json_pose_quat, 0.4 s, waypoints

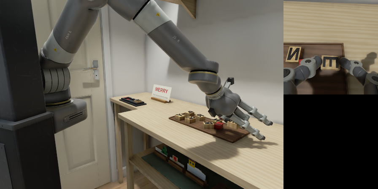R 322 -667 57, 57 -40 -72, -57 -82 1, 35, tips 0 -30 175, 30 110 169, 0 28 178, -30 110 169. Base. Camera -418 -599 306, 90 40 -20, 40 -92 -2
{"arm": {"position": [0.322, -0.667, 0.057], "rotation": [0.117, 0.886, -0.273, 0.356], "gripper": 0.035, "thumb": [0.000, -0.030, 0.175], "index": [0.030, 0.110, 0.169], "middle": [0.000, 0.028, 0.178], "ring": [-0.030, 0.110, 0.169]}, "base": [0.000, 0.000, 0.000]}

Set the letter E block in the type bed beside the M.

{"arm": {"position": [0.353, -0.609, 0.086], "rotation": [0.141, 0.865, -0.335, 0.346], "gripper": 0.020, "thumb": [0.000, -0.020, 0.173], "index": [0.030, 0.104, 0.172], "middle": [0.000, 0.012, 0.173], "ring": [-0.030, 0.100, 0.174]}}
